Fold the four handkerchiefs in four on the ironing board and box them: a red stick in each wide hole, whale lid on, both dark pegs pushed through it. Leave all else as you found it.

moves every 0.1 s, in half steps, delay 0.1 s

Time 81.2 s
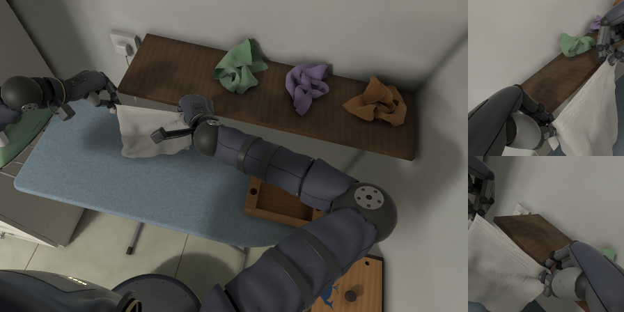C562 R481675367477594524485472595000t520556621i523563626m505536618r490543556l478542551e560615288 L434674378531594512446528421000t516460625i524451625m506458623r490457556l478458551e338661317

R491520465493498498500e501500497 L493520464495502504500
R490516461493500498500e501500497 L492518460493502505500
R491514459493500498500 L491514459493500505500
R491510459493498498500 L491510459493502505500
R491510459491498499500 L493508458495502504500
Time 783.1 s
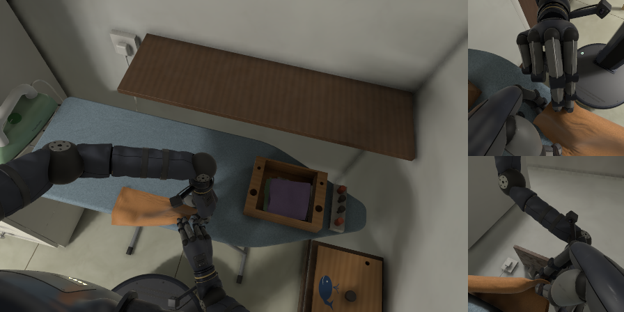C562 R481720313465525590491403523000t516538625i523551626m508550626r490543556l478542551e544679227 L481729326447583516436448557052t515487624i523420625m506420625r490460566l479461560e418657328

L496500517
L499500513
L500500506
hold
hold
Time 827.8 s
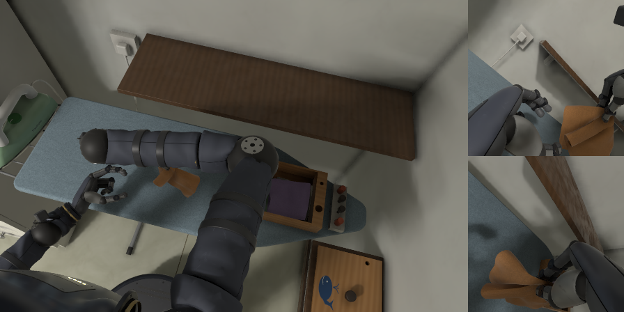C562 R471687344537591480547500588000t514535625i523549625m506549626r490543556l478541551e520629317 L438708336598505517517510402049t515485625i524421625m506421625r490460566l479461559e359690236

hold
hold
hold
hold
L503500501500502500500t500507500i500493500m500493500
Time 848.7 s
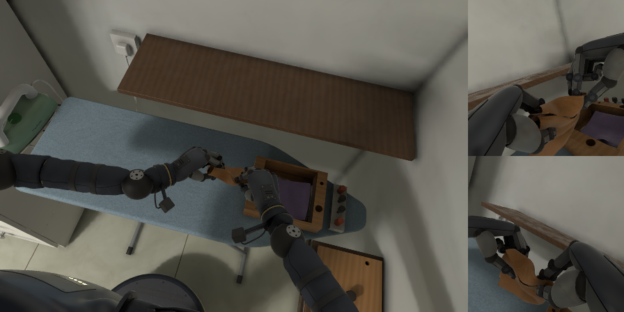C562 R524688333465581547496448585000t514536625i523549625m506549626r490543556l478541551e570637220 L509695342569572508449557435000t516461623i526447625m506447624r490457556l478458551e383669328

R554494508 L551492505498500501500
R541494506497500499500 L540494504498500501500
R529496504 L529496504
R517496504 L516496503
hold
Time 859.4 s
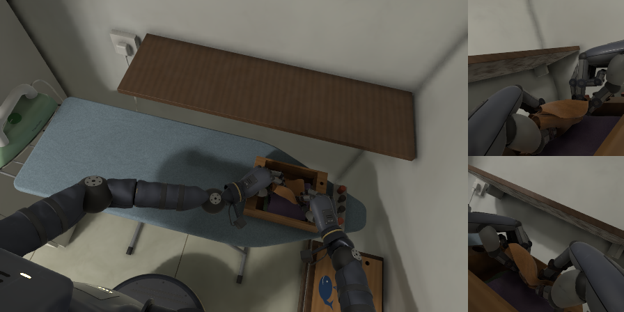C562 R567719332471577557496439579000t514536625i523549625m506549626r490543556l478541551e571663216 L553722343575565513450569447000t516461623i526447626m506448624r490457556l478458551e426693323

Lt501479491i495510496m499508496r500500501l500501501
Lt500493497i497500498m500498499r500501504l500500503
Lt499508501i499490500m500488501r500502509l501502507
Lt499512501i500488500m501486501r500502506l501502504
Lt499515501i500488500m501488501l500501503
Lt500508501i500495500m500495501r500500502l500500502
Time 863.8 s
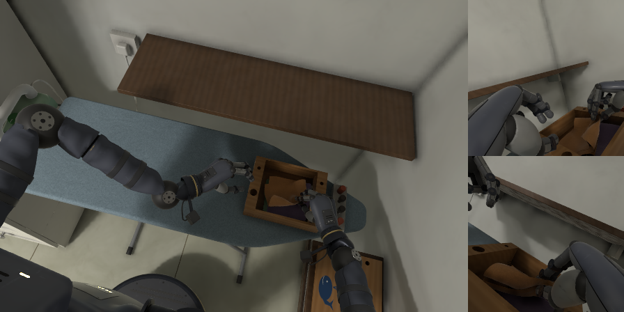C562 R567719332471576558496439579000t514536625i523549625m506549626r490543556l478541551e571664215 L523703337574567507449563442024t515473624i523433625m507434625r490460566l479461560e410646342

R503500490509504495500
R503500490511504494500
R503502490511504496500
R501502491509504497500
R500500494506504498500
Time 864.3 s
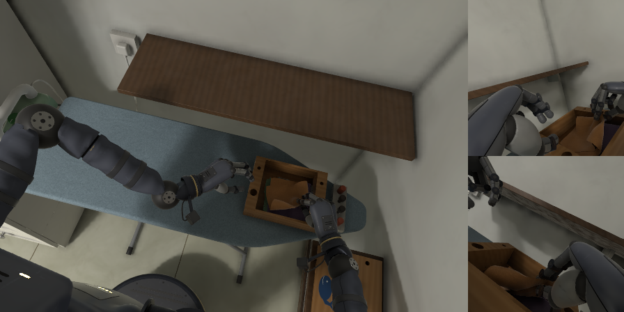C562 R568719330477572566496432573000t514536625i523549625m506549626r490543556l478541551e567672210 L523703337574567507449563442024t515473624i523433625m507434625r490460566l479461560e410646342

hold
hold
R501500502
hold
hold
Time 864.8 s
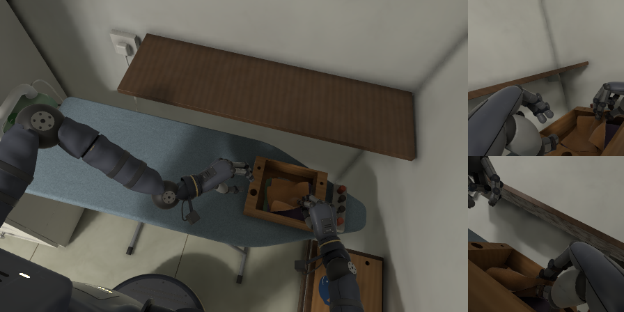C562 R568719329478571567497431572000t514536625i523549625m506549626r490543556l478541551e567673209 L523703337574567507449563442024t515473624i523433625m507434625r490460566l479461560e410646342

Rt504527489i498489495m499489493r500500501l500500501
Rt503511495i500502499m500502497r500497503l501498503
Rt502496499i500509499m501514499r500498506l501498505
Rt502491500i500520502m503516500l501498507
Rt501487501i500518500m502515500r500500504
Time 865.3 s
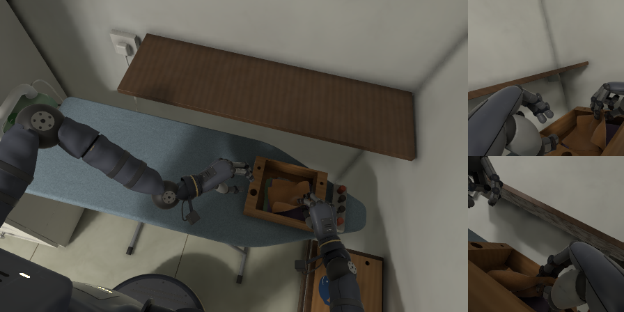C562 R568719329478571567497431572009t515535624i524557625m506560625r490541561l479539556e567673209 L523703337574567507449563442024t515473624i523433625m507434625r490460566l479461560e410646342

Rt500492501i500510501m500506501
Rt500498500m500501500r500500502l500500502
Ri500499500r500500502
Rr500500502
Ri500499500r500500502
R502496499
R504492500
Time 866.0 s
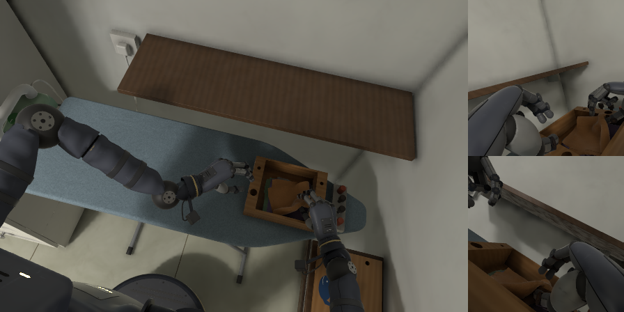C562 R568719329478571567497431572024t515528624i524566625m506566625r490540565l479539560e567672209 L523703337574567507449563442024t515473624i523433625m507434625r490460566l479461560e410646342

R506492493496500500500
R507492485494500500500
R508492480492500501500
R509492478492498501500
R509490478494498502500
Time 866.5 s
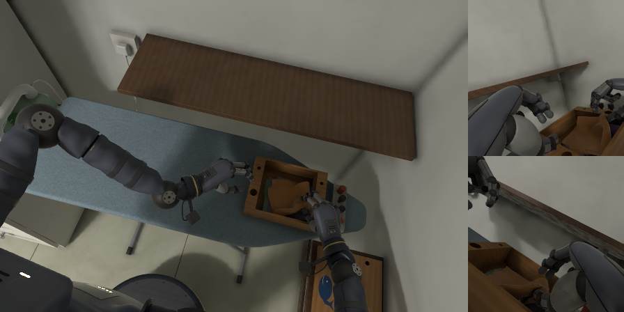C562 R570717326478574564497434575023t515528624i524566626m506566625r490541566l479539560e567667207 L523703337574567507449563442024t515473624i523433625m507434625r490460566l479461560e410646342

R509488478494500502500e493492481
R508484480494500502500e489500476
R508482482494500502500e490500480
R508480482494500500500e489504481
R507478485494500500500e489506481
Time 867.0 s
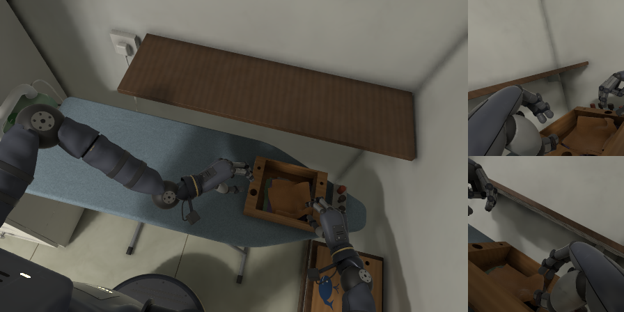C562 R573713320476577559498438579023t515528624i524566626m506566625r490541566l479539560e565666201 L523703337574567507449563442024t515473624i523433625m507434625r490460566l479461560e410646342

R506476487496500501500e489506481
R504476488496500501500e489506483
R503474490496500501500e493500488
R503474490496500501500e494500489
R502476493496500501500e495502491
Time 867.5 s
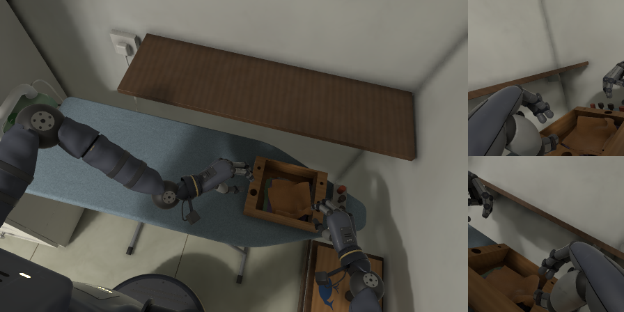C562 R574707316476579556498442581023t515528624i524566626m506566625r490541566l479539560e562667197 L523703337574567507449563442024t515473624i523433625m507434625r490460566l479461560e410646342

R500478496e496502495
R499482498498500501500e496504495
R500486500e497506497
R500492500
hold
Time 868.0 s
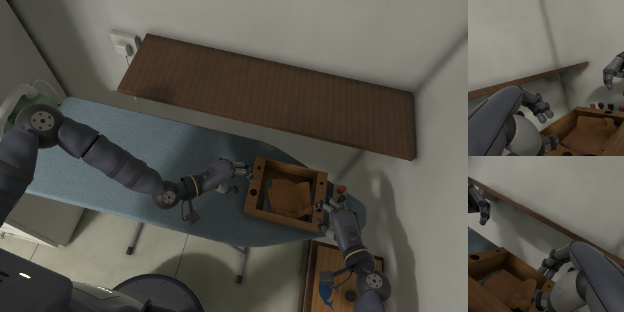C562 R574702315475580555499443582023t515528624i524566626m506566625r490541566l479539560e561668196 L523702337574567507449563442024t515473624i523433625m507434625r490460566l479461560e410646342

hold
hold
Re498510501
Re492534501
Re485552501
Re484554504
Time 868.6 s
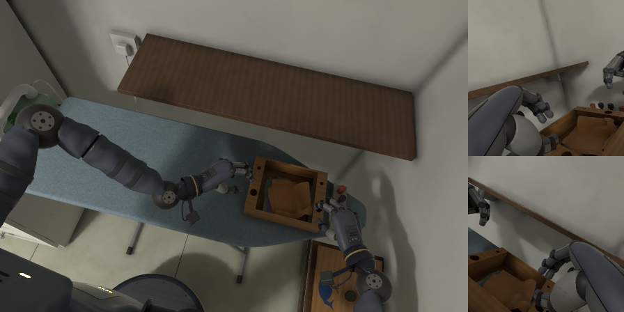C562 R574702315475580555499443582023t515528624i524566626m506566625r490541566l479539560e560674196 L523703337574567507449563442024t515473624i523433625m507434625r490460566l479461560e410646342

Re484556508
Re481560511
Re478564517
Re476566522
Re474570529
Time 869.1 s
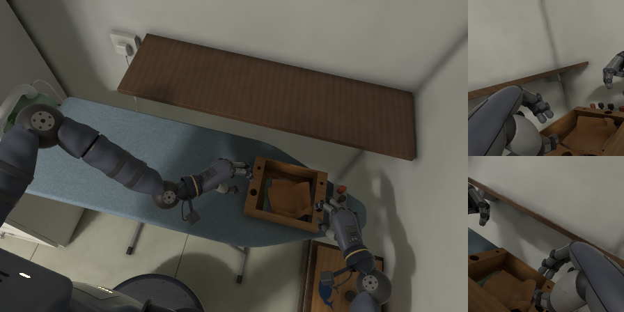C562 R574702315475580555499443582023t515528624i524566626m506566625r490541566l479539560e554691200 L523703337574567507449563442024t515473624i523433625m507434625r490460566l479461560e410646342

Re473570536
Re471568543
R500498500e469566550
Re468564557
Re466560564
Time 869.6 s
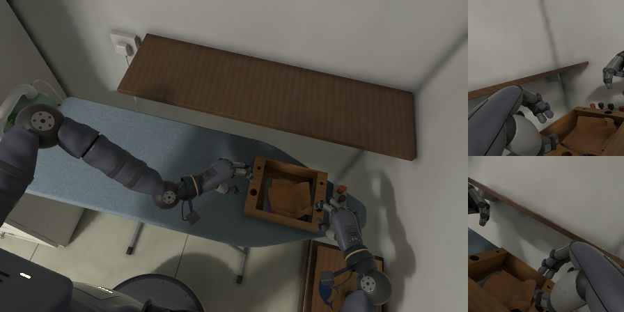C562 R574702315475580555499443582023t515528624i524566626m506566625r490541566l479539560e546710212 L523703337574567507449563442024t515473624i523433625m507434625r490460566l479461560e410646342

Re466554570
R500500500e467548576
Re466542581
Re468534585
Re469526588
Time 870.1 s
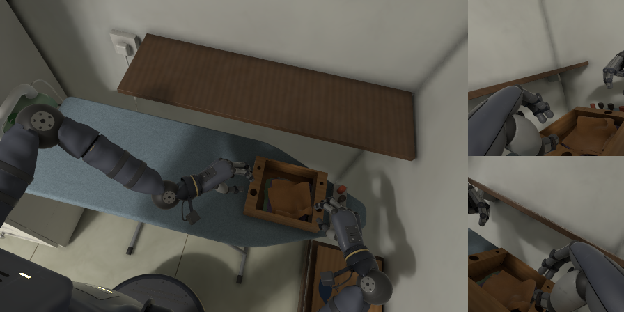C562 R574702315475580555499443582023t515528624i524566626m506566625r490541566l479539560e536723234 L523703337574567507449563442024t515473624i523433625m507434625r490460566l479461560e410646342

R498498501497500499500e473518583 L496500500
R489498504494502496500e481510547 L483498496505500502500e483506506
R479498508493504494500 L467496493512502504500e466514511
R469498514491504493500e489506498 L453494490516502503500e451524516
R462498518488506492500e486500497 L445494489520502503500e440528516
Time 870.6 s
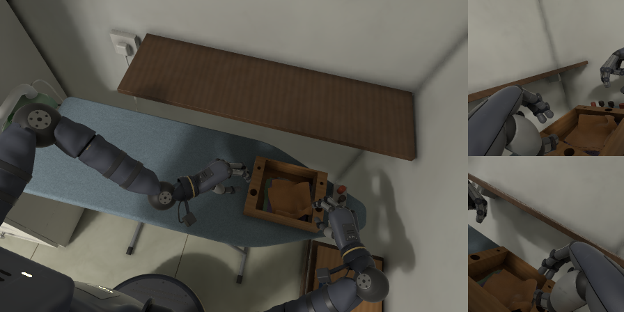C562 R572702316479583552499446584023t515528624i524566626m506566625r490541566l479539560e531726245 L518702336573568511447566446024t515473624i523433625m507434625r490460566l479461560e404648344

R459498522486508490500 L439494491523502504500e433532514
R456502525486508490500 L436500490524504506500e436528511
R457500529486508490500 L436498490523502504500e439518508
R458502531486508490500e492500507 L438498489521502505500e439522503
R458508537486508492500e488498513 L440498488515500505500
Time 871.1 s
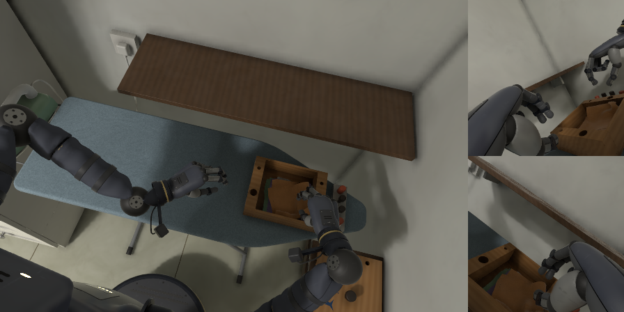C562 R561703323490590541501458591023t515528624i524566626m506566625r490541566l479539560e529727246 L501701334570567524443573462024t515473624i523433625m507434625r490460566l479461560e386655347

R459516545488510496500e486500520 L443500489510498503500
R461526555489510498500e478508534 L443502491508498504500
R467532561488510496500e473506542 L446500492508498504500
R470538558488510496500 L446500492506498504500
R473542548490510497500 L445502491506498504500
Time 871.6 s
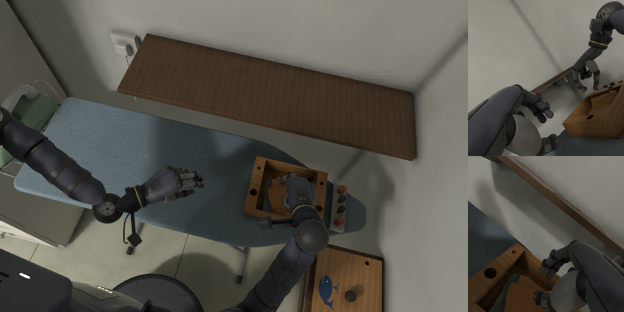C562 R551709337497595530508470595023t515528624i524566626m506566625r490541566l479539560e523728254 L486701331567567531441574468024t515473624i523433625m507434625r490460566l479461560e374654347

R477548534493506498500 L443500489505498502500
R483552523495504498500 L441500492
R490552512 L452500497
R494548507 L468500499
R500536504 L483500500
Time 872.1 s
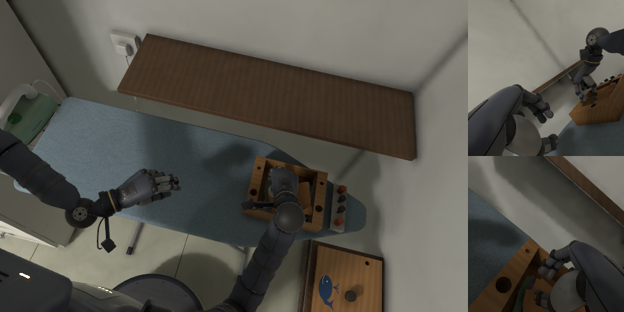C562 R546723344500597525512475596023t515528624i524566626m506566625r490541566l479539560e516731253 L471701330566567534441574469024t515473624i523433625m507434625r490460566l479461560e361654344

R501526504 L492500501
hold
hold
hold
hold
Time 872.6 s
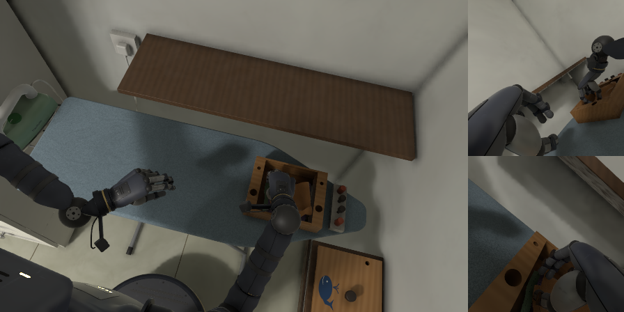C562 R546727345500597525512475596023t515528624i524566626m506566625r490541566l479539560e515731252 L469701330566567534441574469024t515473624i523433625m507434625r490460566l479461560e360653344

R502500499
R502500499504500499500
R501500497506500500500
R501502497508500499500
R501502497510500498500
R500502496513500500500
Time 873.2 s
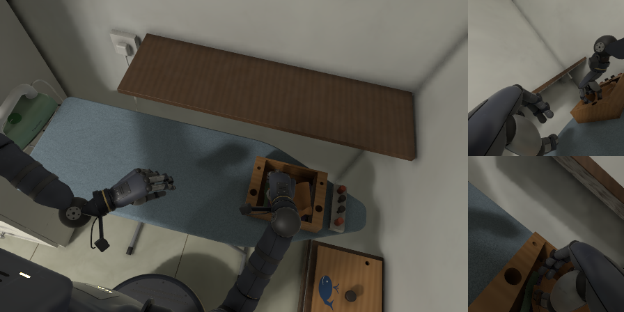C562 R547727345501595530512470595023t515528624i524566626m506566625r490541566l479539560e513732249 L469701330566567534441574469024t515473624i523433625m507434625r490460566l479461560e360653344

R499504498513502500500
R499506498513502500500
R499506498513500500500
R501506497510500498500
R502504499510500498500
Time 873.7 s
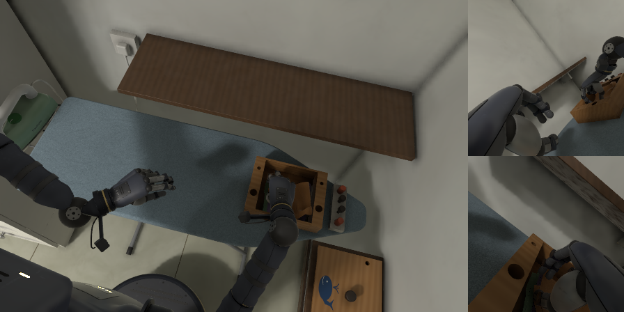C562 R547729344501591541512459590023t515528624i524566626m506566625r490541566l479539560e508734244 L469701330566567534441574469024t515473624i523433625m507434625r490460566l479461560e360653344

R501502504
R503502507
R504500511
R504500511
R503500509
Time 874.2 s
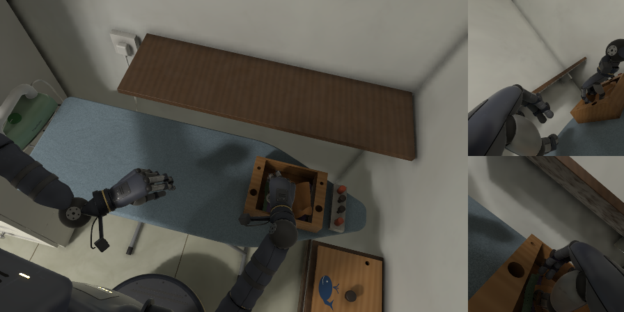C562 R547729346502590544512456589023t515528624i524566626m506566625r490541566l479539560e508734245 L469701330566567534441574469024t515473624i523433625m507434625r490460566l479461560e360653344

R503500509
R505500509
R505498509
R505500509e510498505
R503500509e510498505
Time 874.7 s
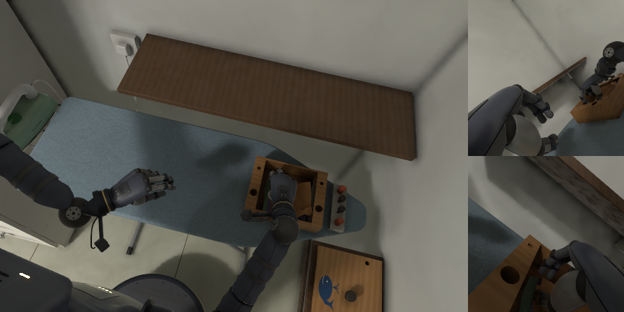C562 R549729349502590544512456589023t515528624i524566626m506566625r490541566l479539560e510733247 L469701330566567534441574469024t515473624i523433625m507434625r490460566l479461560e360653344

R503498509
R505498509
R505500509
R505500507
R504500505
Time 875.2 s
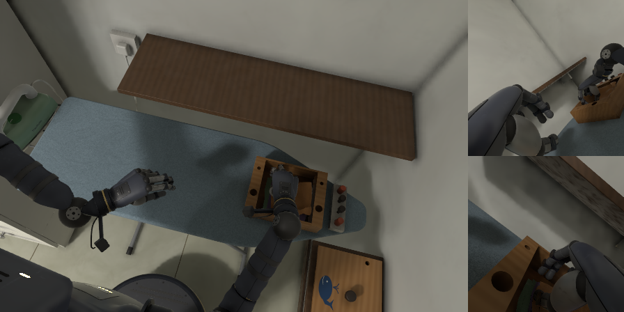C562 R550729351502590544512456589023t515528624i524566626m506566625r490541566l479539560e511733249 L469701330566567534441574469024t515473624i523433625m507434625r490460566l479461560e360653344

R501500504
hold
hold
hold
R500496500 L500498500
R500486500e500486500 L500488500e503484501
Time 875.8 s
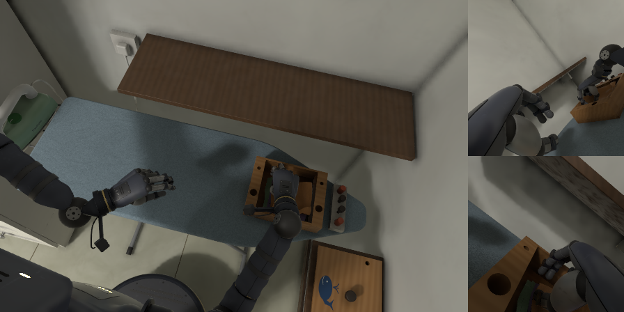C562 R550729352502590544512456589023t515528624i524566626m506566625r490541566l479539560e511733250 L469701330566567534441574469024t515473624i523433625m507434625r490460566l479461560e360653344

R502472499e499472498 L500472500e503470501
R500460500e500460500 L499460498e500460500
R499452498e503458501 L499452498e500452500
R500448500e503458503 L500448500e498450501
R500454500e501460502 L500454500e498456501
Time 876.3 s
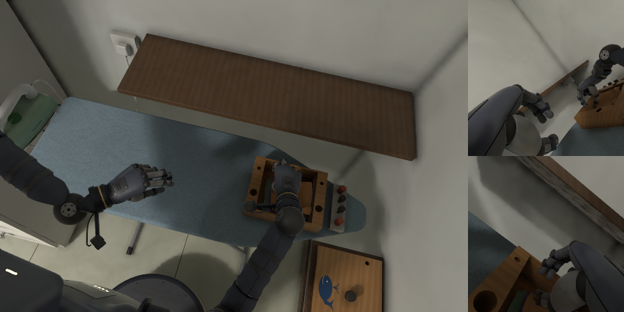C562 R550719352502590544512456589023t515528624i524566626m506566625r490541566l479539560e512723250 L469691330566567534441574469024t515473624i523433625m507434625r490460566l479461560e360642344

R500460500e500460500 L500460500e500460500
R500462500e499460498 L500462500e500462500
R500460500e500460500 L500460500e500460500
R500462500e499460498 L500462500e500460500
R500460500e499460498 L500462500e500460500
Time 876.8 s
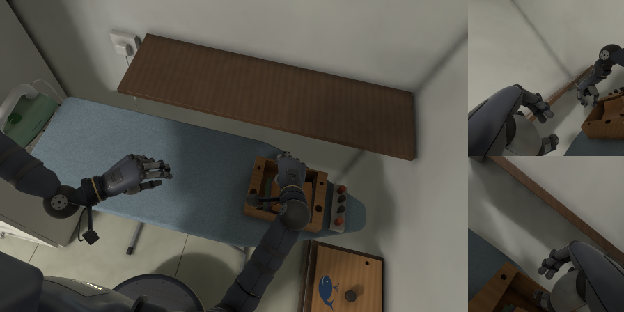C562 R550707352502590544512456589023t515528624i524566626m506566625r490541566l479539560e512711250 L469679330566567534441574469024t515473624i523433625m507434625r490460566l479461560e360631344

R500460500e500460500 L500460500e500460500
R500464500e497460499 L500464500e500464500
R500476500e495464493 L500476500e502474499
L500490500
hold
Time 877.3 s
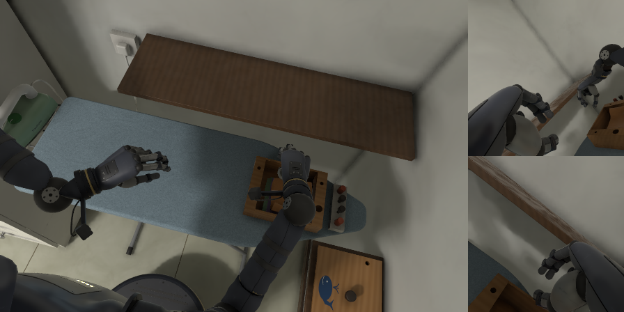C562 R550699352502590544512456589023t515528624i524566626m506566625r490541566l479539560e511702249 L469671330566567534440574469024t515473624i523433625m507434625r490460566l479461560e360623344

R500500500
L500498500
hold
R501496497502500499500t500495500i500505500m500505500
R507492489509502501500
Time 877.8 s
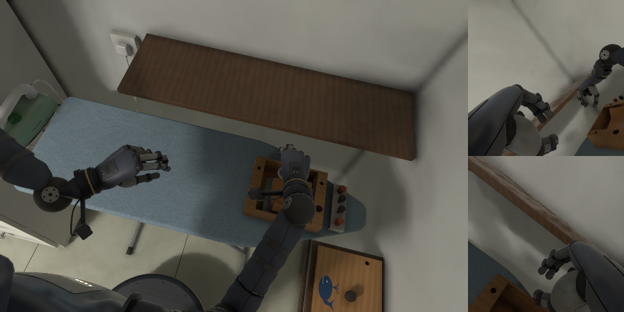C562 R550699352502590544512456589023t515528624i524566626m506566625r490541566l479539560e511702249 L469671330566567534440574469024t515473624i523433625m507434625r490460566l479461560e360623344

R511490479513502501500
R517486470520502503500
R522482466527504503500
R524482461530504501500
R526482460531504503500e504498437
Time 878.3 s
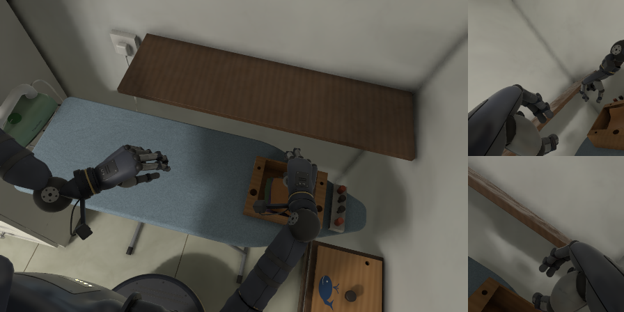C562 R555695345502580560515441579033t515523624i524571626m507571625r490541566l479539560e508704239 L469671330566567534440574469024t515473624i523433625m507434625r490460566l479461560e360623344

R528484462531504503500e520492427
R530488465533504503500e520488428
R530492467534504504500e512488442
R533496468532504505500e496494467
R532498471529508504500e482502487
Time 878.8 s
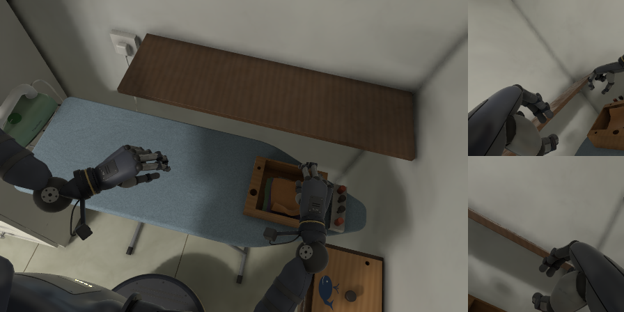C562 R563690336503559581520420557033t515523624i524571626m507571625r490541566l479539560e511701223 L470671330566567534440574469024t515473624i523433625m507434625r490460566l479461560e360623344

R531500475524514506500e477504496
R534502477516520509500e481502490
R535502479509526512500e489496481
R535502479507530512500e495494476
R534504481507530514500e498494477
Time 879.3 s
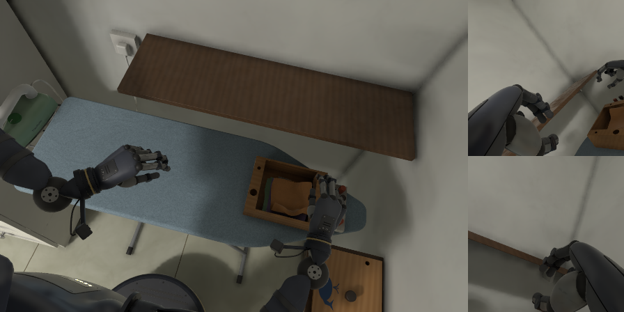C562 R573690330514545588535415538033t515523624i524571626m507571625r490541566l479539560e507701219 L469671330566567534441574469024t515473624i523433625m507434625r490460566l479461560e360623344

R534506483506528515500e499498485
R533504486505528513500e505496485
R531504486505530513500e523488475
R529502487505528513500e553472459
R526504488497524514500e600446441
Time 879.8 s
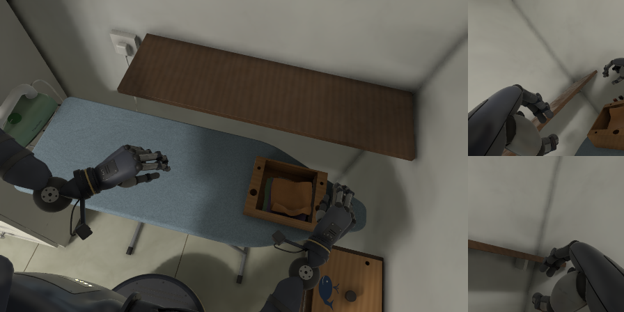C562 R583692325532544584554419522033t515523624i524571626m506571625r490541566l479539560e513698212 L469671330566567534441574469024t515473624i523433625m507434625r490460566l479461560e360623344

R524504489488522513500e616434446
R524510489478518515500e606432465
R521508492473514514500e594434482
R519506495471512513500e581438495
R518508496471514515500e571446508
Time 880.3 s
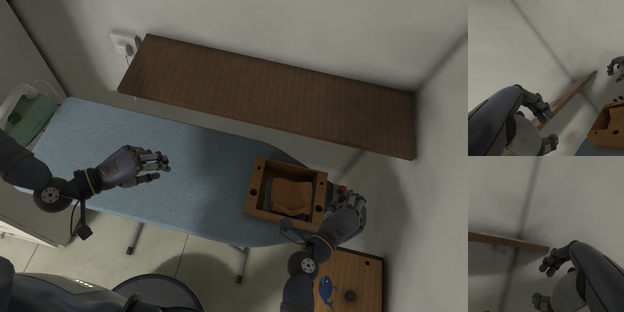C562 R589694322539561569568430523033t515523624i524571626m506571625r490541566l479539560e539680204 L470671330566567534440574469024t515473624i523433625m507434625r490460566l479461560e360623344

R518508496473514514500e563452515
R518510496473512514500
R516510498473512514500
R515510499473514514500
R513512500473514514500
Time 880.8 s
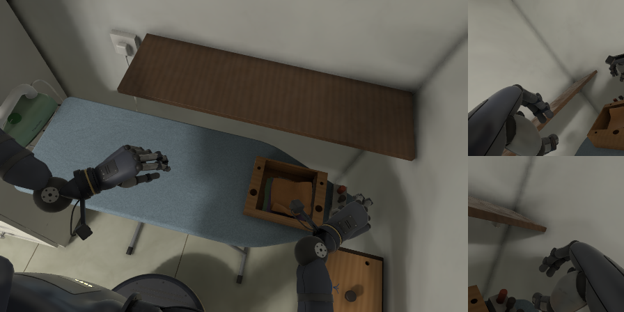C562 R594697320536581547579447530033t515523624i524571626m506571625r490541566l479539560e553670210 L469671330566567534440574469024t515473624i523433625m507434625r490460566l479461560e360623344

R513514500474512516500e535474536
R513516500477512519500e532476535
R512518498479512523500
R513522500479512523500
R513524500481510522500
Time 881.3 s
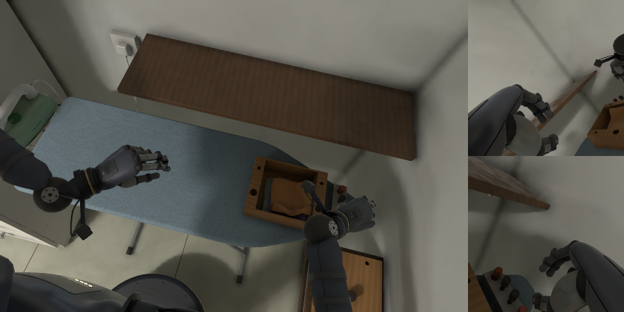C562 R597703319524594523590469530033t515523624i524571626m506571625r490541566l479539560e561665220 L469671330566567534440574469024t515473624i523433625m507434625r490460566l479461560e360623344

R511526500481510524500
R509528501481512524500
R507526502484510521500
R505524502487508516500
R504518500490506512500
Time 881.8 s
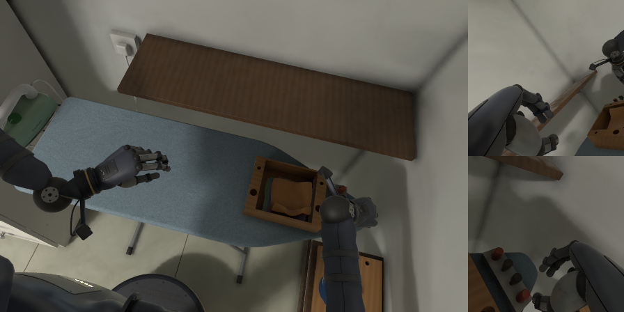C562 R599710318505600505597494524033t515523624i524571626m506571625r490541566l479539560e562667230 L469671330566567534440574469024t515473624i523433625m507434625r490460566l479461560e360623344

R503512501493504509500
R500506500495502504500
hold
hold
R500500500
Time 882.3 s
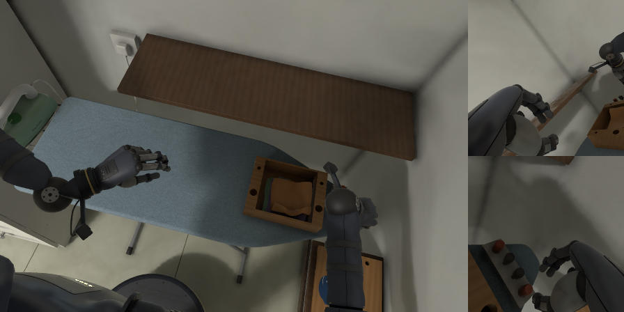C562 R599713318500600500598500521033t515523624i524571626m506571625r490541566l479539560e562667232 L469671330566567534441574469024t515473624i523433625m507434625r490460566l479461560e360623344

R500506500
R498516501
R496524501
R496528500
R497530499
